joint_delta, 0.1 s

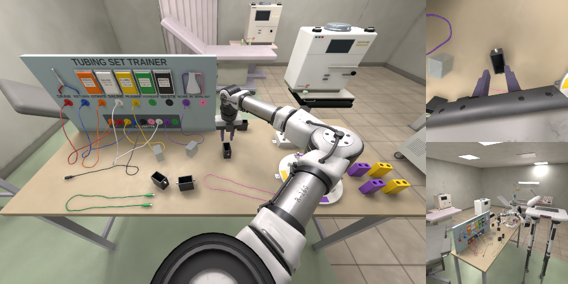R joints 53 99 -95 92 -82 84 33, 789 -66 118, 1 0 -100, 10 -99 0, 32. Torso joints 684. Base. Head 0 45. Camera 251 0 628, 71 0 -71, 0 -100 0

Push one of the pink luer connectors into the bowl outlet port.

R505485484503488490495500 B500500500 E501500
